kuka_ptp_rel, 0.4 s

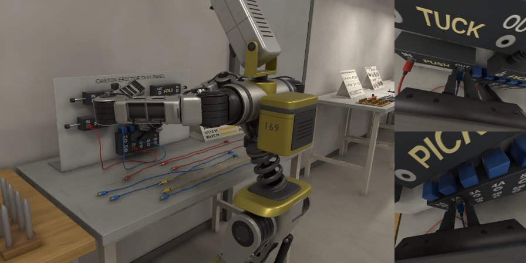R joints 94 -1 -119 68 52 -43 104, 629 69 98, 71 20 -67, 1 -96 -27, 23. L joints 85 39 -84 94 -132 67 -120, 626 173 197, 71 -1 -70, -1 -100 0, 17. Torso joints 442. Base. Camera -540 887 526, 67 -69 -27, -72 -70 2

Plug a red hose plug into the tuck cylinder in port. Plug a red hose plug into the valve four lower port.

R: PTP_REL {A1 -0.06, A2 -0.06, A3 -0.02, A4 -0.19, A5 0.10, A6 0.09, A7 -0.12}
R: GRIP(23.6)
L: PTP_REL {A1 -0.06, A2 -0.14, A3 -0.03, A4 -0.32, A5 0.01, A6 -0.15, A7 -0.12}
L: GRIP(24.1)
SET_base({forward -0.5, left -0.1, turn_left 0.01})
